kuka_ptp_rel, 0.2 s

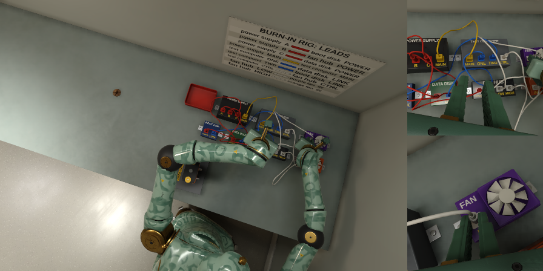R joints 113 3 -112 41 -115 61 -147, 810 -95 54, 64 -3 -77, -4 -100 0, 10. L joints 134 25 -90 82 118 -105 91, 649 117 275, 57 0 -82, 0 -100 0, 20. Torso joints 192. Base. Camera 356 206 1272, 16 10 -98, 56 -83 1

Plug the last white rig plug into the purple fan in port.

R: PTP_REL {A1 0.05, A2 0.05, A3 -0.02, A4 0.13, A5 -0.03, A6 0.01, A7 0.09}
R: GRIP(0.1)
